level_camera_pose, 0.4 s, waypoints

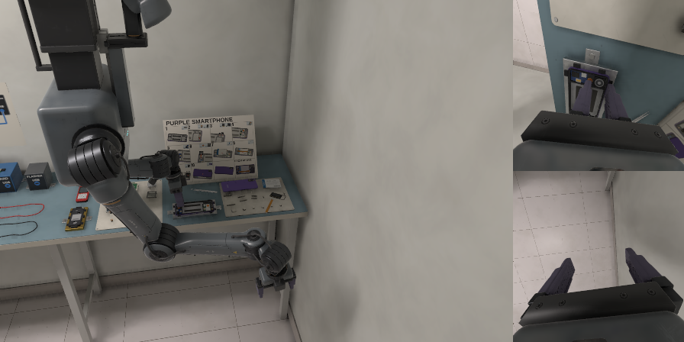R 96 1050 859, 6 97 25, 96 -13 26, 94. L -290 1074 1324, 16 98 -9, -20 12 97, 27. Base. Camera 1106, 2 56 83, 100 -3 0
R524763465506597525596487526094 L427769581516598491480512597027 B500500500

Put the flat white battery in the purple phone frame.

L433762583517598492481511598067
